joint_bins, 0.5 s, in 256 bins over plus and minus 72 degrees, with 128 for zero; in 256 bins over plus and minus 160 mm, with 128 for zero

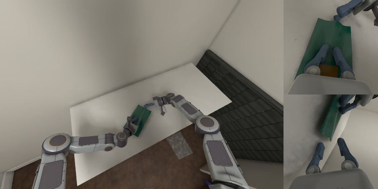R joints 73 23 72 45 14 -61 116, 496 -73 953, -4 91 -42, -47 35 81, 35. L joints 74 30 56 111 -18 46 83, 402 8 936, 68 -51 -52, -59 -80 0, 12. Torso joints 577. Base. Head -6 60. Camera 226 -7 1603, 49 -5 -87, -10 -99 0

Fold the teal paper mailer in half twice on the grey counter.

128 133 130 142 129 138 128 124 128 128 128 128 128 128 128 41 128 128 128 128 128 128
